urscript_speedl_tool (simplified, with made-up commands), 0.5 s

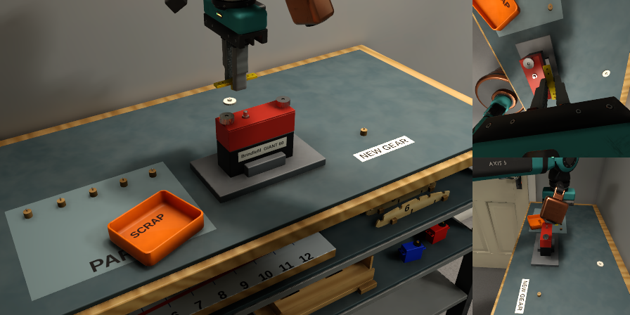R -9 359 745, 0 100 0, -49 0 87, 15. Camera 520, -1 56 83, 100 2 0

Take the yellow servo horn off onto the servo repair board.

speedl(in_tool([-0.020, 0.162, 0.094, 0.00, -0.01, 0.00]), a=5)
rq_move(255)
